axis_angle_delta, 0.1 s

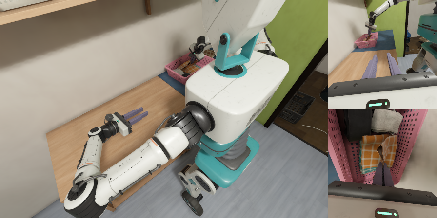R 603 -446 91, 48 -24 -85, 86 -5 50, 3. L 377 208 178, 7 -97 -24, -100 -7 0, 33. Base. Camera -118 419 773, 54 -38 -75, -66 -75 -9

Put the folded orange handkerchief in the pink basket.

right position: -0.8 0.1 -0.8; rotation: 0.11 -0.99 0.00 1.4; gripper: 0.6
left position: 0.0 0.0 -0.1; rotation: 0.63 -0.76 -0.14 0.1
base: 0.0 0.0 0.0
